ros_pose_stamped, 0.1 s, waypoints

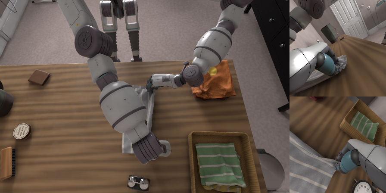R 854 219 825, 0 -43 -90, 1 90 -43, 0, tips 22 44 154, 31 61 154, 7 58 153. L 520 229 824, -1 -41 -91, 0 91 -41, 0, tips 23 -51 152, 27 -69 153, 7 -61 155. Base. Camera 938 231 1641, -41 -5 -91, 1 100 -6
right_pose: {position: {x: 0.8541, y: 0.2188, z: 0.8248}, orientation: {x: 0.006, y: 0.976, z: -0.220, w: 0.001}}
right_gripper: {position: 0.0000}
right_thumb: {thumb_x: 0.0217, thumb_y: 0.0442, thumb_z: 0.1539}
right_index: {index_x: 0.0305, index_y: 0.0606, index_z: 0.1543}
right_middle: {middle_x: 0.0071, middle_y: 0.0578, middle_z: 0.1534}
left_pose: {position: {x: 0.5195, y: 0.2290, z: 0.8243}, orientation: {x: -0.001, y: -0.978, z: 0.210, w: 0.007}}
left_gripper: {position: 0.0000}
left_thumb: {thumb_x: 0.0235, thumb_y: -0.0505, thumb_z: 0.1525}
left_index: {index_x: 0.0273, index_y: -0.0688, index_z: 0.1531}
left_middle: {middle_x: 0.0070, middle_y: -0.0615, middle_z: 0.1550}
base: {forward: 0.0000, left: 0.0000, turn_left: 0.000}

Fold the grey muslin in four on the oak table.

right_pose: {position: {x: 0.8541, y: 0.2195, z: 0.8255}, orientation: {x: 0.009, y: 0.976, z: -0.216, w: -0.001}}
right_gripper: {position: 0.0009}
right_thumb: {thumb_x: 0.0261, thumb_y: 0.0834, thumb_z: 0.1363}
right_index: {index_x: 0.0276, index_y: 0.0371, index_z: 0.1431}
right_middle: {middle_x: 0.0070, middle_y: 0.0484, middle_z: 0.1483}
left_pose: {position: {x: 0.5192, y: 0.2296, z: 0.8247}, orientation: {x: 0.000, y: -0.978, z: 0.210, w: 0.007}}
left_gripper: {position: 0.0007}
left_thumb: {thumb_x: 0.0266, thumb_y: -0.0833, thumb_z: 0.1366}
left_index: {index_x: 0.0287, index_y: -0.0492, index_z: 0.1443}
left_middle: {middle_x: 0.0075, middle_y: -0.0482, middle_z: 0.1472}
base: {forward: 0.0000, left: 0.0002, turn_left: 0.001}
